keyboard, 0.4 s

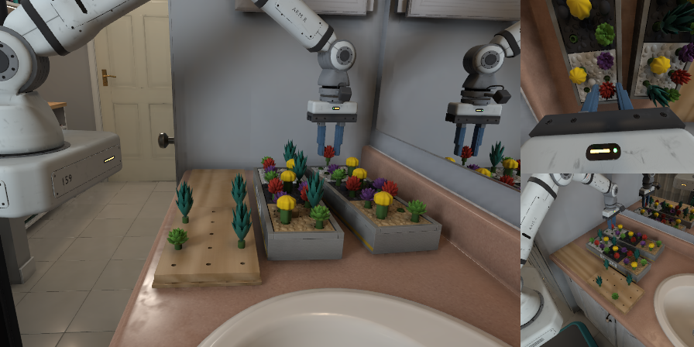R 175 192 871, 0 100 0, -99 0 -17, 30. Base. Camera 302, 1 28 96, 100 -2 0

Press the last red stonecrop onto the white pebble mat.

> f19 x30
